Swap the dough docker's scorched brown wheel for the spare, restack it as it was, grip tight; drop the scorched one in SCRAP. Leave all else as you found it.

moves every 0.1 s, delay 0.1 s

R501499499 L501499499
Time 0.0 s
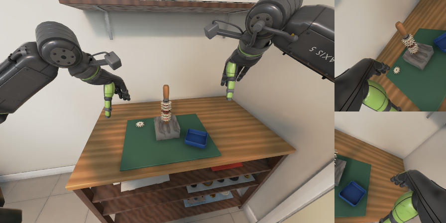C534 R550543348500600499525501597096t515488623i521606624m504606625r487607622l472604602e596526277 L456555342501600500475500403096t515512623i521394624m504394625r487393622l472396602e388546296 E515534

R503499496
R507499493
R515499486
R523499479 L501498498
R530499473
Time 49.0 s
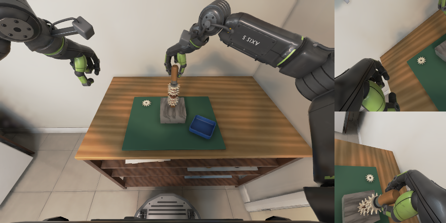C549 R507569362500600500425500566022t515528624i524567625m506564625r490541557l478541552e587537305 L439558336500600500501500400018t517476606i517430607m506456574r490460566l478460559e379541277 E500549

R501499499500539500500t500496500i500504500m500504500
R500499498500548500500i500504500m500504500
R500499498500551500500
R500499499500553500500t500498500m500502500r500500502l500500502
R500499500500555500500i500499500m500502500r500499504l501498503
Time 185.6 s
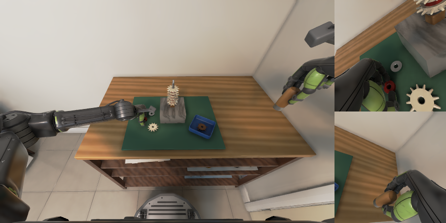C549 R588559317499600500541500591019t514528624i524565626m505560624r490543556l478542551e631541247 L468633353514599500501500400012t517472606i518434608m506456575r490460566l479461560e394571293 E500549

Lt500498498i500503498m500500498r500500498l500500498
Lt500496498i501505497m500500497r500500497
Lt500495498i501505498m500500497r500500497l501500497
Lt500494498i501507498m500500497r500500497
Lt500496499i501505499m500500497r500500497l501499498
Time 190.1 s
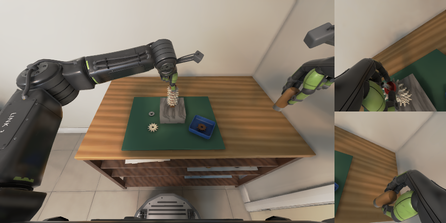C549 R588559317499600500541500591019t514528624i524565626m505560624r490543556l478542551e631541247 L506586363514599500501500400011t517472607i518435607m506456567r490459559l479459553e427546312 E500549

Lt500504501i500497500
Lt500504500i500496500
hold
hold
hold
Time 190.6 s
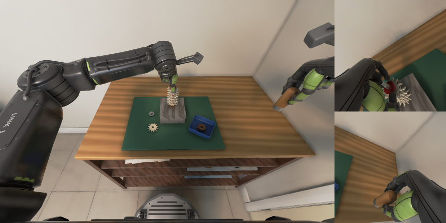C549 R588559317499600500541500591019t514528624i524565626m505560624r490543556l478542551e631541247 L506587364514599500501500400017t517476607i518431608m506456567r490459559l479459553e427546312 E500549

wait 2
L499493499
L499486499
L499477499
L499471498t499506500i499494500m500500502r500500501l500501501e504482499
L496468496t498511503i498488503m500500504r500500503
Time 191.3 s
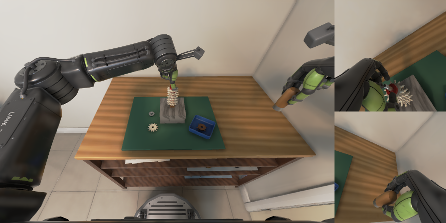C549 R588559317499600500541500591019t514528624i524565626m505560624r490543556l478542551e631541247 L506581364514599500501500400017t517476607i518431608m506456567r490459559l479459553e427544311 E500549

L491470492m500500505r500500504l500500502
Rt505522493m500495498 L480480484m500500504l500500502
L471491475i499498501m500500503r500500502
L464501470m500500502r500500502l500500502
L464509469
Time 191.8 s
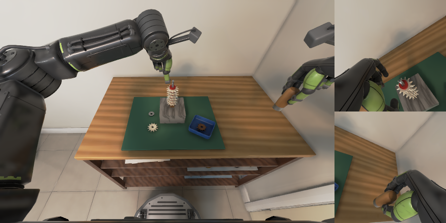C549 R588559317499600500541500591019t515528624i524565626m505560624r490543556l478542551e631540247 L498569357514599500501500400034t515487610i516419611m506456573r490459563l478460556e419537308 E500549

L469523472499500502500r500500502l501500502e468509487
L476536478499500504500r500501501
L483544484500500505500r500501501
L489548489500500505500l500501501
L492550491499500504500
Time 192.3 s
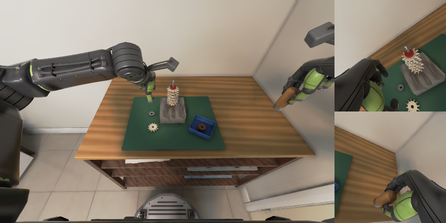C549 R589559317499600500541500591019t515528624i524565626m505560624r490543556l478542551e631541247 L484584344509600501501501400034t515487610i515419611m506456574r490459566l479460558e405544303 E500549

L492550492499500504500e499521500
Rt503522493 L493550493500500505500e500521500
L495549494501500504500e504523501
L497545496501500502500
L497541497
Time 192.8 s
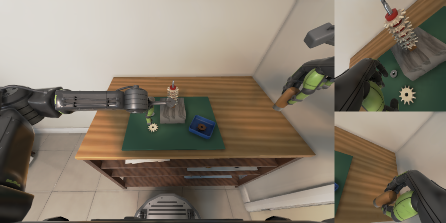C549 R588559317499600500541500591019t515528624i524565626m505560624r490543556l478542551e631541247 L480612341501600500501500400034t515487610i515419611m506456574r490460566l478461559e404557303 E500549

L498527498
L499517498
L499507499500500500500
hold
hold
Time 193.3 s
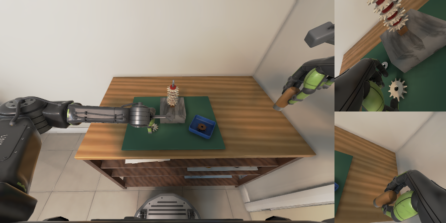C549 R588559317499600500541500591019t515528624i524565626m505560624r490543556l478542551e631541247 L479626340500600500501500400034t515487610i515419611m506456574r490460566l478461559e405564302 E500549

L500503499500499500500
L501508499500498500500
L500511499500498500500
L500512500500498500500
L500511499e503504501
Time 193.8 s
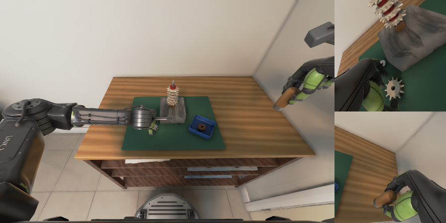C549 R588559317499600500541500591019t515528624i524565626m505560624r490543556l478542551e631541247 L480630340500600500504500400034t515487610i515419611m506456574r490460566l478461559e406566302 E500549

L499507499t501495496i501506496
L499503499t501494499i500502500l501500500
L499502499t500497500i500503499m500500499r500500499l501500499
L499501499t501495499i501507499m500500501r500500501l501500500
L499501499t500498498i501508498
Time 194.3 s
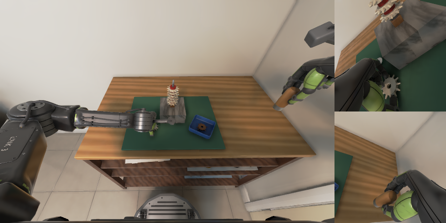C549 R588559317499600500541500591019t515528624i524565626m505560624r490543556l478542551e631540247 L480633340500600500505500400028t516482609i516423610m506456574r490460566l479461559e407568302 E500549

Lt500499499i499497500m500500501l500500501
Lt501495498i501503498m500500499r500500499l500500499
Lt501492498i501506497m500500497r500500497l500500497
Lt501492498i502508497
L500498500i501507498m500500497r500500497l501499497
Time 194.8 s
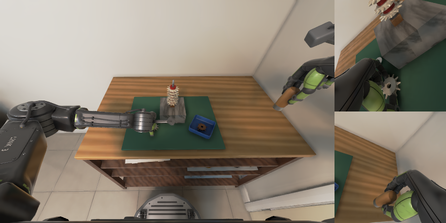C549 R588559317499600500541500591019t515528624i524565626m505560624r490543556l478542551e631540247 L480633340500600500505500400024t516480607i516425608m506456573r490460564l479461557e407568302 E500549

L500494500m500500497r500500497
L499487499m500500497r500500497l501499498
L499477499m500500497r500500497l500500498
L499468500
L499459500m500500497r500499497l500500498e498475503
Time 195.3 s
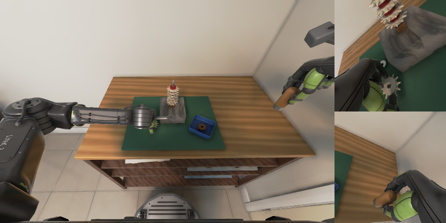C549 R588559317499600500541500591019t515528624i524565626m505560624r490543556l478542551e631540247 L480626340500600500505500400024t516480607i516426608m506456568r490460560l479460554e406566303 E500549

L500451500
L501448502m500500497r500499498l500499498
L502449502
Re500500500 L503448503500501500500m500499498r500499498l500499499e503472502
L503448504e503470501
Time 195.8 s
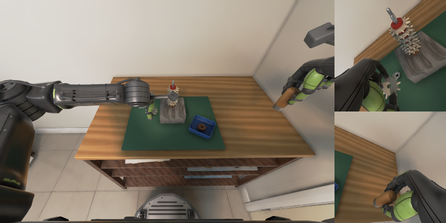C549 R588559317499600500541500591019t515528624i524565626m505560624r490543556l478542551e631541247 L481600341500600500504500400024t516480607i516426608m506456564r490459557l478459551e406553304 E500549

L504448504500501500500
L505449505500501500500r499499499
L511452511500502500500
L518458517
L526468524
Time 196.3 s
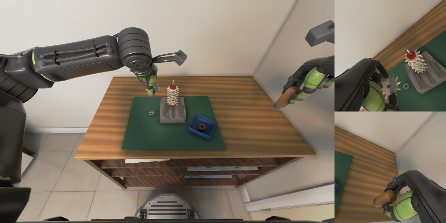C549 R588558317499600500541500591019t515528624i524565626m505560624r490543556l478542551e631540247 L486573346500600500501500400024t516480607i516425608m506455563r490457556l478459551e410538305 E500549

L531478529e538486511
L531488530501500500500e537490509
L527495527
L519499519
L510500511
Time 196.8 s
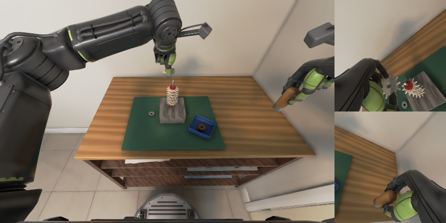C549 R588559317499600500541500591019t515528624i524565626m505560624r490543556l478542551e631540247 L501565361500600499501499400024t517480607i516425608m506455563r490457556l478459551e429532310 E500549

L504500504
hold
hold
Rt502522493i497483494m501496499
L499500499
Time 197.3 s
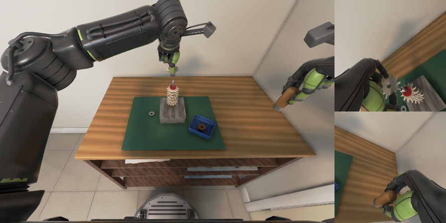C549 R588559317499600500541500591019t515528624i524565626m506560624r490543556l478542551e631540247 L503565363500600500501500400024t517480607i516425608m506455563r490457556l478459551e433532311 E500549

L499505499500501500500
L500511499
L501518499500502500500
L501522499500503500500
L500518499
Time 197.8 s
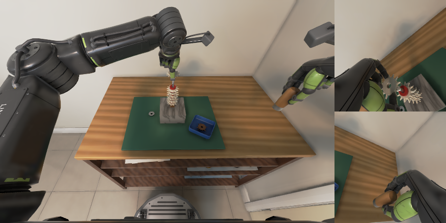C549 R588559317499600500541500591019t514528624i523565626m506561625r490543556l478542551e631540247 L504572363500600500499500400024t517480607i516425608m506455563r490457556l478459551e433535311 E500549

L499512499
L499510498
L499510498
L499511499
Rt504522493m500495497 L499513499
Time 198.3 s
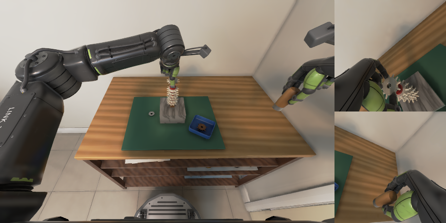C549 R588559317499600500541500591019t514528624i523565626m506561625r490543556l478542551e631540247 L504579363500600500498500400024t517480607i516425608m506455563r490457556l478459551e432540312 E500549

L499513499
L499511499r500499500e499503500
Lt500497500i500504500m500500502r500501502l500501501
Lt499503502i499498502m500501507r500502506l501501503
L500497498t499507503i499494503m500500507r500502508l501502507
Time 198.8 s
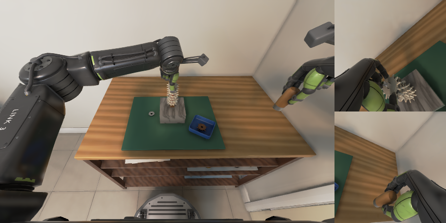C549 R588559317499600500541500591019t514528624i523565626m506561624r490543556l478542551e631540247 L504585363500600500498500400024t516480607i516425608m506455564r490458557l478459552e431542312 E500549

L499496499500501500500t499508503i499493503m500500504r500501507l501501504
L499497499i499494502m500500504
Lt500502500i500498500m500501505r500500502l500500502
Li500501500
Li500501500m500500501
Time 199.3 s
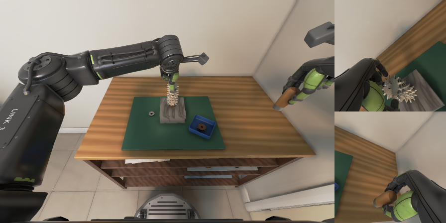C549 R588559317499600500541500591019t514528624i523565626m506561624r490543556l478542551e631540247 L504584363500600500497500400035t516488610i515418611m506457574r490460565l479461558e431542312 E500549

L499497499l500500501
L499492499
L499486499
L499476499
L496469499t500495496i501506496l501500501
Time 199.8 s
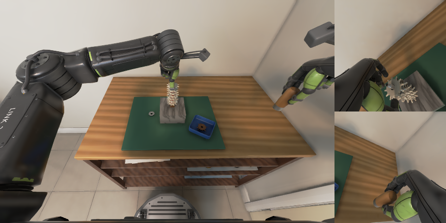C549 R588559317499600500541500591019t514528624i523565626m506561624r490543556l478542551e631540247 L504580363500600500497500400035t516488610i515419611m506456574r490460566l478461559e431540312 E500549

L487470499t500494499i500501500
L476478499i501503499m500500499r500500499l501500499
L462489500t501497499i501503498m500500501r500500501l500501500e469496492
L451499500i501508497m500500501l500500501e459502489
L451513500500499499500i500502498r500500501l500500501e458511488
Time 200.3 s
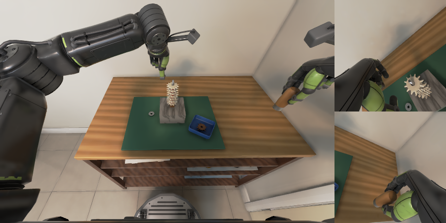C549 R588559317499600500541500591019t514528624i523565626m506561624r490543556l478542551e631540247 L492569363500600500497500400025t516481608i516425608m506456574r490460566l479461559e423535309 E500549

L459527499500499498500t500497499i500504500
L472541499500499496500
L483549499500499495500t500497500
L490553499500499495500t500501500m500500499r500500499l500500499
L494554498500498495500t500497499i500504498m500500498r500500498l500500498e489527494
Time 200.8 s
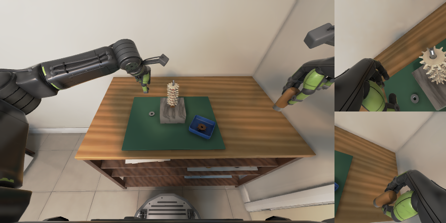C549 R589559317499600500541500591019t514528624i523565626m506561624r490543556l478542551e631541247 L476589363506600500499500400019t517478606i517430608m506456575r490460567l479461560e405547303 E500549

L495554498500498494500t500500499i500501500m500500499r500500499l500500499
L496553498500499495500t500497499i500502499m500500499r500500499
L497550499500499497500t501500501i500498501m500500501r500500501l500500501
L498544499
L499531499500500499500t500501501
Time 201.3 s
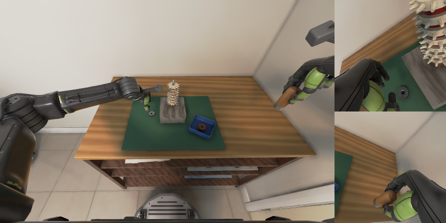C549 R588559317499600500541500591019t514528624i523565626m506561624r490543556l478542551e631540247 L475617363514599500501500400017t517476606i517431607m506456574r490460565l478461559e402562300 E500549

L499519499e502507499
L499508499l501500500
hold
Rt505522493i498483494m499494498
L499499499
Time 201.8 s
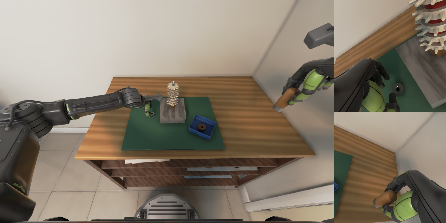C549 R588559317499600500541500591019t514528624i524565626m506561624r490543556l478542551e631541247 L474626363514599500501500400018t517476607i517430608m506456574r490460566l479461560e402567300 E500549

L499500499
L501504499
L503508498
L503511498
L503512499
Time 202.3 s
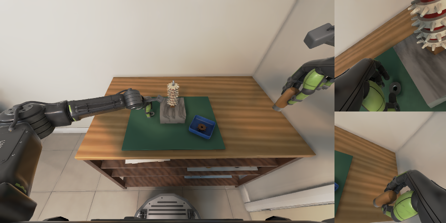C549 R588559317499600500541500591019t515528624i524565626m505560624r490543556l478542551e631541247 L475629363514599500501500400018t517476607i517430608m506456574r490460566l479461560e403569300 E500549

L502512499
L500509499
L498504499
hold
L499499499
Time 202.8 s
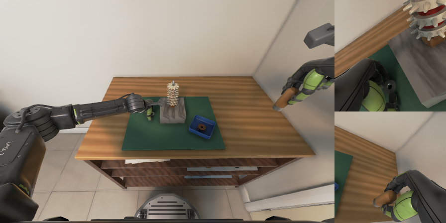C549 R588559317499600500541500591019t515528624i524565626m505560624r490543556l478542551e631541247 L476634363514599500501500400018t517476607i517430608m506456574r490460566l479461560e404572300 E500549

Lt500495500i500505500
hold
Lt500497500i500505500
Lt500499499i500502499
Lt500497498i501504497m500500498r500500498l500500498
Lt500494497i501506496m500500497r500500497
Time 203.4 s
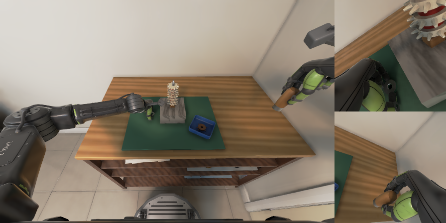C549 R588559317499600500541500591019t515528624i524565626m505560624r490543556l478542551e631541247 L476633363514599500501500400015t517475607i517433609m506456574r490460566l479461560e404572300 E500549

Li501506497m500500497r500500497l501500497
Lt501493498i501507498m500500497r500500497
Lm500500497r500500497l501499497
Lm500500497r500500497
hold
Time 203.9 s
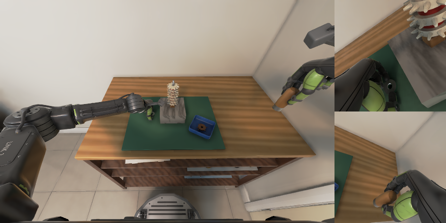C549 R588559317499600500541500591019t515528624i524565626m505560624r490543556l478542551e631541247 L476633363514599500501500400015t517474606i517433608m506456569r490460562l479461556e404572300 E500549

L499498499m500500497r500499497l500500498
L499493499
L499486499m500500497r500499497l500500498
L499475500
Rt503522493m500496498 L499464500t499493498i501507497m500499498r500499499l500499499e496480503
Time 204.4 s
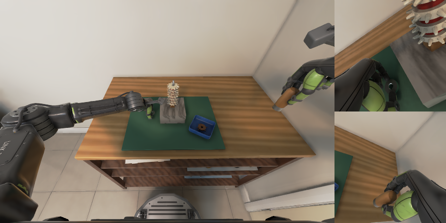C549 R588559317499600500541500591019t515528624i524565626m505560624r490543556l478542551e631541247 L476630363514599500501500400014t518474607i517433608m506456565r490459557l479460552e404571300 E500549

L499454499e497475504
L499448499e497474503
L499445500r499499499l500499499e499474503
L499445500e499473502
L499445500
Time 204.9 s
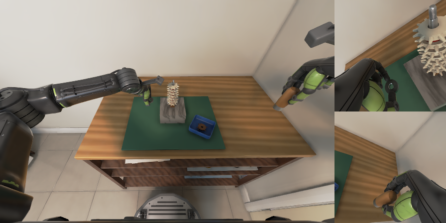C549 R588559317499600500541500591019t514528624i524565626m505560624r490543556l478542551e631541247 L476603363514599500501500400014t517474607i517433608m506455563r490458556l478458551e402558301 E500549

L501445500
L507446499
L514449499
L527459500e527476512
L539469500e535479514
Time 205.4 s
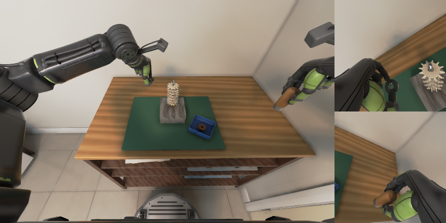C549 R589559317499600500541500591019t514528624i524565626m505560624r490543556l478542551e631541247 L481575363514599500501500400014t517474607i517433608m506455563r490458556l478458551e406544303 E500549

L544482500e539485514
L542492499
L530497499501500500500
L517499499
L507499499
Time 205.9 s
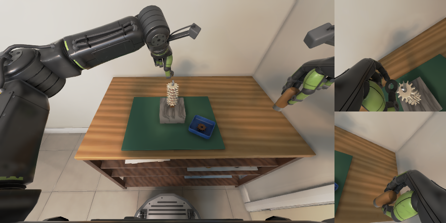C549 R588559317499600500541500591019t514528624i524565626m505560624r490543556l478542551e631541247 L501569363514599500501500400014t517474607i517433608m506455563r490458556l478458551e423537310 E500549

hold
hold
hold
L501504499
L502510499
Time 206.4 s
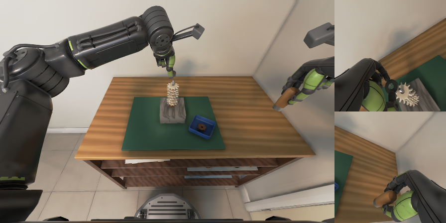C549 R588559317499600500541500591019t514528624i524565626m505560624r490543556l478542551e631541247 L503569363514599500501500400014t517474607i517433608m506455563r490458556l478458551e426537310 E500549

L502514499
L502513499
L501511499
L500510498
L499510498
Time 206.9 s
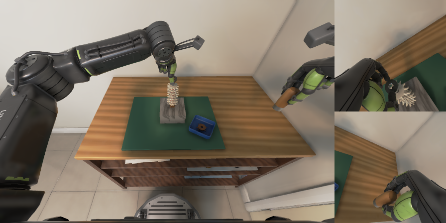C549 R588559317499600500541500591019t514528624i524565626m505560624r490543556l478542551e631541247 L504576363514599500501500400014t517474607i517433608m506455563r490458556l478458551e426541311 E500549

L498510499
L498510499
L499510499t501495498i501505498r500499500
L499505499t500498499i500502499r500499500
Lt500501500i500499500r500501500
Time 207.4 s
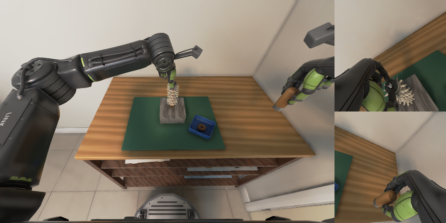C549 R588559317499600500541500591019t514528624i524565626m505560624r490543556l478542551e631541247 L504582363514599500501500400014t517474607i517433608m506455563r490457556l478458551e426544311 E500549

Lt499504500i499497500r500501500
Li499496500
Lt500502500m500501503r500501502l500501501
Rt505522493i497482494 Lm500501506r500501506l501502505
Lm500500506l500501504
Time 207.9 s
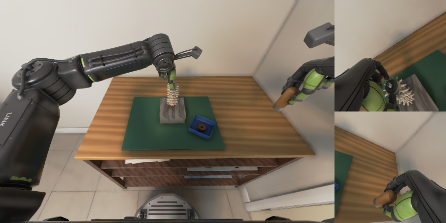C549 R588559317499600500541500591019t514528624i525565626m505560624r490543556l478542551e631541247 L504582363514599500501500400019t516477607i517429608m506456565r490459557l478459551e426545311 E500549

Lm500500506l501502504
Lm500500505r500500502l501501504
Lr500500502l501501504
L499498499m500500502r500500502l500500502
L499493499r500500502l500500501e502494500
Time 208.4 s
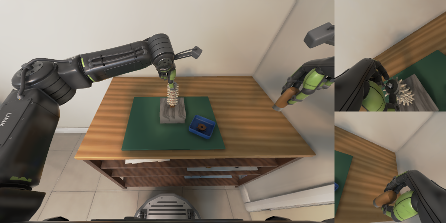C549 R588559317499600500541500591019t515528624i525564626m505560624r490543556l478542551e631541247 L504582363514599500501500400019t516477607i517429608m506456573r490459563l479461559e426545311 E500549

L499485499r500500502l500500501e501489499
L498475499
L495469497t500504500i500494500
L483471493500500501500t498512507i498485511
R498498499 L469479488500500502500t499515514i499486515
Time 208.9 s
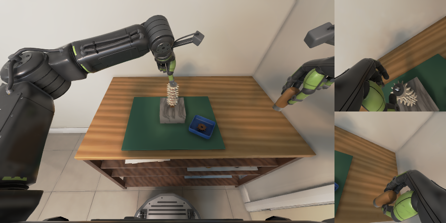C549 R588559317499600500541500591019t515528624i525564626m505560624r490543556l478542551e631541247 L502571363514599500501500400024t516480607i516425609m506456574r490459566l478461560e426539311 E500549

R493498501500498500500 L457485483500500502500t499513514
R487497505500495500500 L450490480500500503500i500496505e459495483
R479496511500491500500 L447491479499500503500e458494479
R471495515500487499500 L448491480499500503500t500501501
R465495519501484499500 L448491480500500504500
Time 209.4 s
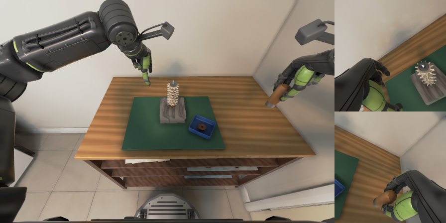C549 R582558321499600500531500595019t515528624i525564626m505560624r490543556l478542551e630538250 L478565353509600500501500400046t515495623i515411624m506456574r490459566l478461560e406535303 E500549

R462494521501482500500 L448491479500500504500t500501500
R460494521500482501500 L448490479499500503500
R460494521501482500500e485482526 L448491479499500503500
R461494521501482500500 L451492481500500503500
R461493521501482500500 L456492482500500503500
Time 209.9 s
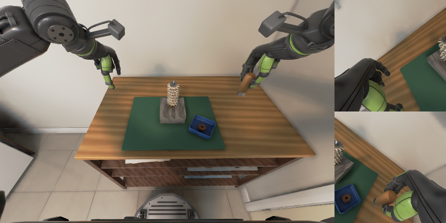C549 R561556333500600500498500600019t515528624i525564626m505560624r490543556l478542551e624529264 L450560342503600500501500400047t515496623i515411624m506456574r490459566l478461560e386537286 E500549

R461494522501482500500 L469494487
R462495522500482501500i496482493m501497499 L481495492499500502500
R462495522500482501500 L492498496
R462494521501482500500e476492526
R462494521501482500500e474492525
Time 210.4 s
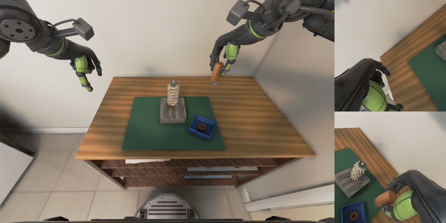C549 R540554345500600500464500593019t515528624i524565626m506560624r490543556l478542551e613524280 L438559337500600500501500400047t515496623i515411624m506456574r490459566l478461560e378539276 E500549

R462494521501482500500
R462494521501482501500
R463494520501483501500
R469495517501485500500
R474495514501488500500
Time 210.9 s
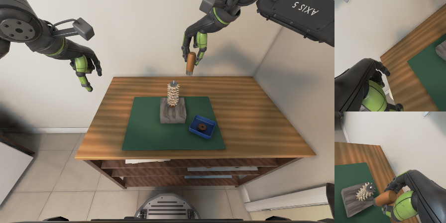C549 R519551357499600500435500576019t515528624i524565626m506560624r490543556l478542551e597522294 L438558337500600500501500400047t515496623i515411624m506456574r490459566l478461560e378539276 E500549

R478496511501489500500e474525525
R485498506501493500500e475547529
R497502503500498501500e486538518
Re497516505
hold
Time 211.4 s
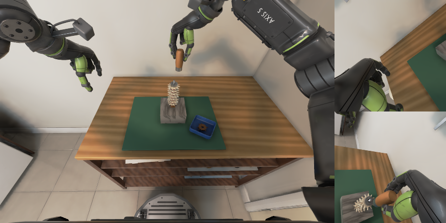C549 R511551362499600500426499567019t515528624i524565626m506560624r490543556l478542551e585535305 L438559337500600500501500400047t515496623i515411624m506456574r490459566l478461560e378539275 E500549

R501498497500500500500
hold
hold
hold
R502499499
